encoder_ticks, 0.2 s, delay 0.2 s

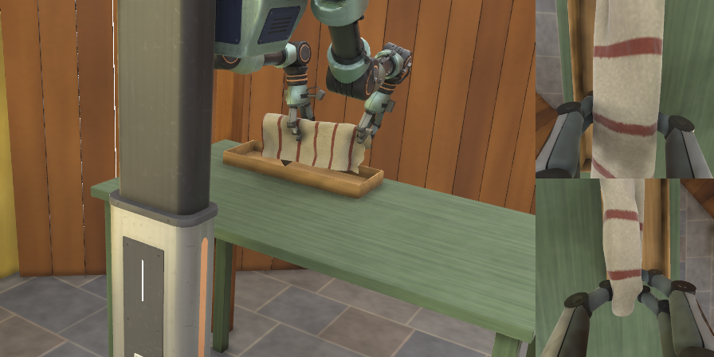R joints 39 -9 56 9 -93 6, 610 -94 159, 0 28 -96, 100 0 0, 3, tips 0 -8 144, 12 18 144, -12 5 143. L joints 40 -10 49 1 -88 6, 611 99 128, 0 -17 -99, -100 0 0, 25, tips 0 16 143, 12 -20 147, -12 -32 148. Torso joints 870. Base. Camera -1048 -804 660, 81 49 -34, 54 -84 6
2487,1949,2682,2154,992,2116,3,0,-8,144,12,18,144,-12,5,143,2499,1929,2605,2064,1052,2122,25,0,16,143,12,-20,147,-12,-32,148,870,0,0,2048

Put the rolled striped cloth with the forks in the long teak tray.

2486,1950,2683,2154,991,2115,0,0,1,140,12,4,138,-12,-3,139,2497,1928,2609,2063,1049,2122,10,0,10,140,12,-17,147,-12,-31,148,870,16,9,2048
